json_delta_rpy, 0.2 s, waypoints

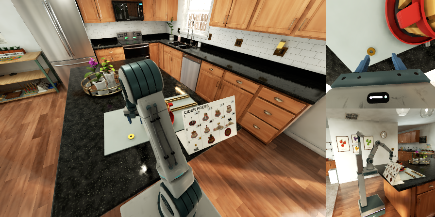R 540 -6 144, 0 0 -100, -50 -86 0, 64. Base. Head -31 41. Camera -4 107 718, 65 -39 -66, -51 -86 0

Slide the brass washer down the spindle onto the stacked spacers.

{"arm": {"position": {"x": 0.7, "y": 38.2, "z": -46.1}, "rotation": {"roll": 0.0, "pitch": 0.0, "yaw": 4.0}, "grip": 0.68}}
